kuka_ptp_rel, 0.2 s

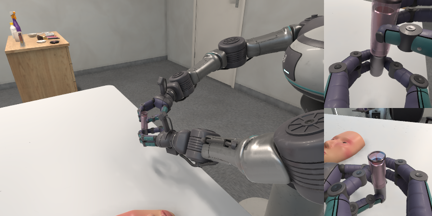R joints 77 -1 80 54 12 -12 -24, 450 169 107, 36 91 -19, 93 -35 7, 10, tips 0 -11 96, 8 11 97, -8 11 96. L joints 77 59 71 104 -45 26 40, 450 173 65, 87 -43 -23, -44 -90 3, 10, tips 0 10 95, 8 -10 97, -8 -11 96. Torso joints 204. Camera 278 620 384, 24 -85 -46, -96 -26 -3

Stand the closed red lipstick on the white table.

R: PTP_REL {A1 -1.37, A2 -0.59, A3 0.43, A4 -1.62, A5 -0.40, A6 -0.87, A7 -0.90}
R: GRIP(0.0)
L: GRIP(0.0)
